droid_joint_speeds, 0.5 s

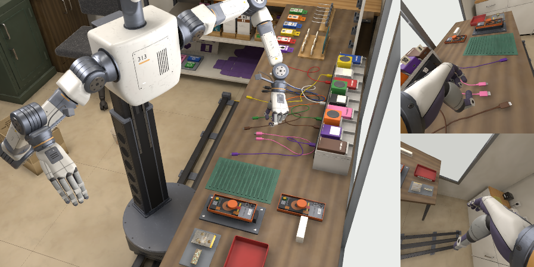R joints -14 59 57 126 75 -102 9, 360 -479 372, 0 0 -100, 100 0 0, 96, tips 15 -12 123, 21 106 124, 4 106 125, -13 107 122, -28 104 102. L joints -25 90 -21 104 -35 24 117, 353 382 67, -16 -31 -94, -87 50 -1, 12, tips 17 -27 106, 17 -66 108, 6 -43 74, -10 -40 66, -21 -39 60. Torso joints 786. Base. Camera 1218 -695 1237, -58 47 -66, 67 74 -6

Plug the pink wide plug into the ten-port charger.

[0.00, 0.01, 0.01, 0.00, 0.01, -0.01, 0.00, 0.00, 0.000, 0.000, 0.000, 0.000, 0.000, 0.000, 0.000, 0.000, 0.000, 0.000, 0.000, 0.000, 0.000, 0.000, 0.000, 0.51, -0.50, -0.11, -0.29, -0.75, 0.78, 0.02, 0.87, 0.000, 0.000, 0.000, 0.000, 0.000, 0.000, 0.000, 0.000, 0.000, 0.000, 0.000, 0.000, 0.000, 0.000, 0.000, -0.003, 0.000, 0.000, 0.000]
